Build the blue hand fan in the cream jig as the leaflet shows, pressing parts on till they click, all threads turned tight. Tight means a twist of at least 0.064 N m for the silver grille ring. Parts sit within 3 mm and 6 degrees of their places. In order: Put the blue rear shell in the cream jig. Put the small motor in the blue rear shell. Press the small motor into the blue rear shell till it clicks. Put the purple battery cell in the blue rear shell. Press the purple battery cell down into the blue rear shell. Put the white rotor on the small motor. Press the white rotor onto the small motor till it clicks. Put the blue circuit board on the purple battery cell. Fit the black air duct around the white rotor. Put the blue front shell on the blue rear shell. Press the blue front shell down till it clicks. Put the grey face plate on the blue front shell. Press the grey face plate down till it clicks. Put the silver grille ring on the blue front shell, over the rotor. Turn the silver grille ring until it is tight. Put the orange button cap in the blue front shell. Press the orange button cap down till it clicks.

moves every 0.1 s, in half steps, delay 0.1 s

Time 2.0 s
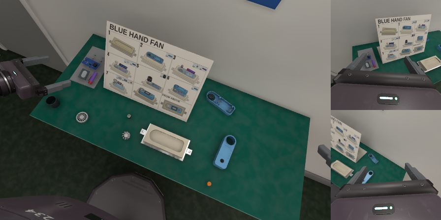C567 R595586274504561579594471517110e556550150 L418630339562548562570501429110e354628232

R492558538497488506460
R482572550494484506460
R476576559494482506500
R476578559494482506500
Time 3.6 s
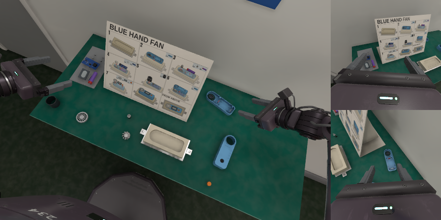C567 R580654323460574554575493565064e583602213 L419630339562548562570502429110e354628232

R480580558492484500500e466490612
R480578552492486500500e456482619
R488560542494490500500e449476609
R492548530496492498500e441480598
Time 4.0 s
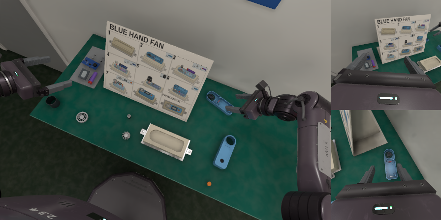C567 R575672335453577543567498575064e576600238 L419630339562548562570502429110e354628232

R494540522496494498500e425486599
R497528520497496497500e427494580
R500518517499496496500e446502551
hold
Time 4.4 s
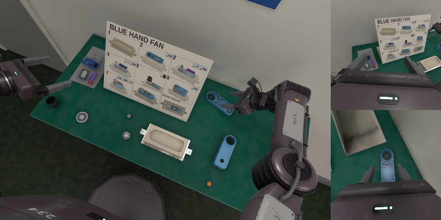C567 R574680341452579539563499578064e562597257 L419630339562548562570502429110e355628232

R499504496
R500500494500500500500
hold
hold
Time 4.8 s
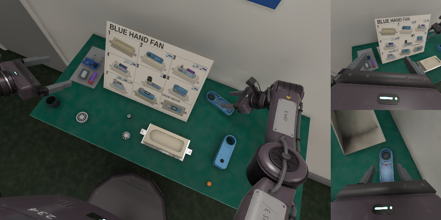C567 R574681342452579538562500579064e558598260 L419630339562548562570502429110e355628232

hold
hold
R492510500500502500500e499508499
R484524507500504500500e497514497
R481534509500506500500e492518500
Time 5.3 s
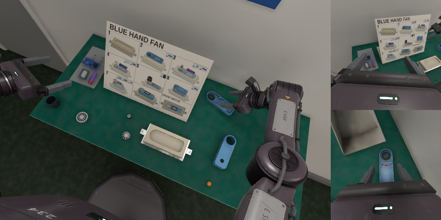C567 R573682342452579538562500578064e558598260 L419630339562548562570502429110e355628232

R483538508499506501500e484522504
R490532504
R496522498
R499510496
